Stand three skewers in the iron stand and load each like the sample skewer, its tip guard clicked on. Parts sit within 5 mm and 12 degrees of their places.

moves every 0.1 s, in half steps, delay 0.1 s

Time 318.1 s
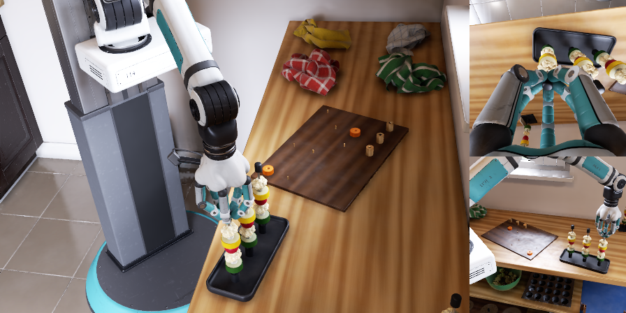C536 R481692470499600500595501530016t500484645i514495645m508513646r491514646l485495646e442584553

Rr499501500
R499496502t500499501i502500501m501501501r500500501
R499486502i502500501m501501501r499500501
R499472502t500496501i505499501m503503501r497502501l496499501
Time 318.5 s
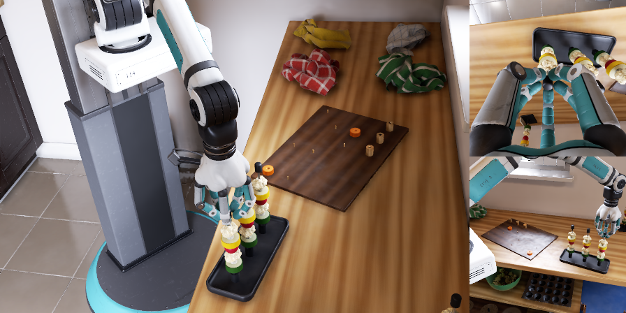C536 R481692470499600500595501530021t500482646i516494645m510515646r490516646l483494646e442584553

R497446501t500493501i508498501m505505501r495505501l493498501
R493428506t500490501i510497501m506508501r494508501l490497501
R483428526t500489500i511497500m507509500r493509500l489496500
R471442547t500489500i512496500m507510500r493510500l489496500
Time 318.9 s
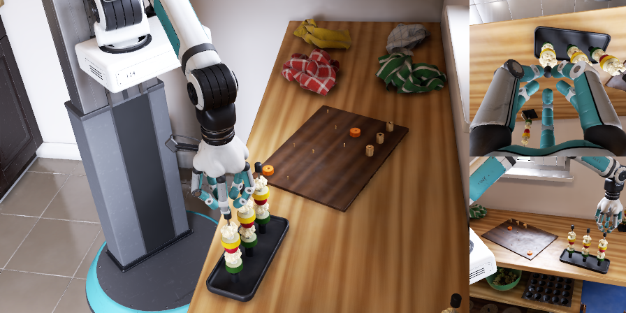C536 R481680471500600500595501530036t500474647i524492646m515521647r485521647l475492647e440577558

R458460567t500489500i512496500m507510500r493510500l488496500
R450474579t500488500i512496500m508510500r493510500l488496500
R450482579t500488500i512496500m508510500r493510500l488496500
R454484572t500488500i512496500m507510500r493510500l488496500
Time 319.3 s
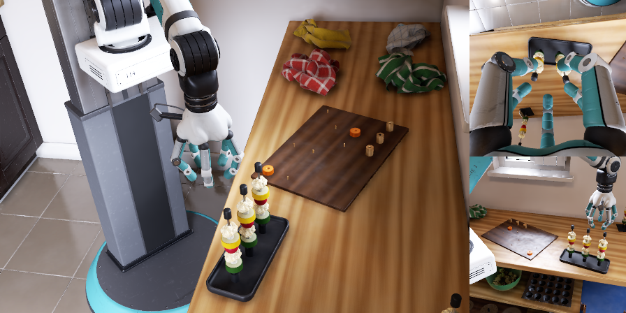C536 R472672485500600499595500530064t500460647i538488646m523532647r477532647l462488647e433564571

R466490553t500489500i511497500m507510500r493510500l489497500
R479494532t500493500
R490496515m503504500r497504500
hold
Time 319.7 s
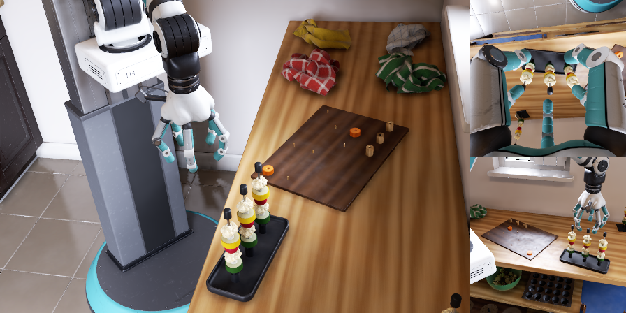C536 R465671495500600500595500530088t500448647i549484646m531542647r470542647l451484647e430559578

hold
hold
hold
hold
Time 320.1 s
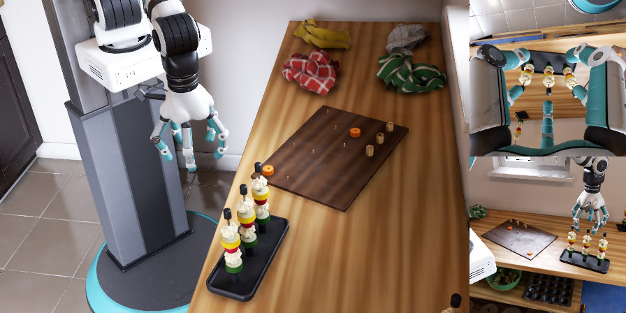C536 R465670495499600500595501530090t500447647i550484646m531543647r469543647l450484647e430559578

hold
hold
hold
hold
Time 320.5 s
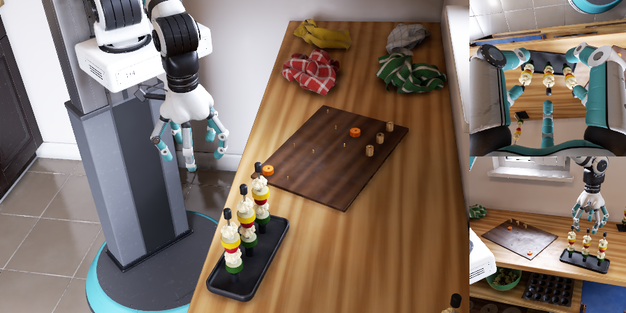C536 R465670495499600500595501530090t500447647i550484646m531543647r469543647l450484647e430559578

done
